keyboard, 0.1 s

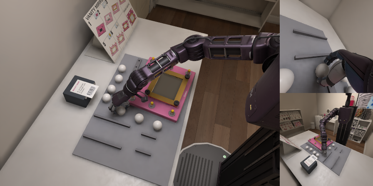R -54 902 534, 0 100 0, -93 0 -36, 46, tips 13 10 105, 20 69 105, 6 68 105, -8 34 56, -18 33 50. Base. Camera 943, 3 82 57, 100 -4 0

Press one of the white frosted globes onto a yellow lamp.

> x7 thumb 0 2 0 index 0 -2 0 middle 0 -2 0
